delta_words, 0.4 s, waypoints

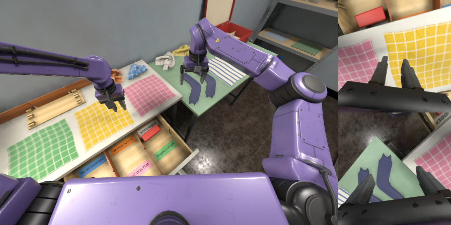R 114 400 436, 0 100 0, -100 0 -8, 94. L -233 440 300, 0 100 0, -97 0 -24, 32. Base. Camera 650, 0 85 53, 100 0 0

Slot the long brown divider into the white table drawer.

R up 1 near 1 tipaway 0 L left 153 up 4 away 33 tipaway 1 cw 23 tipleft 3 B500500500
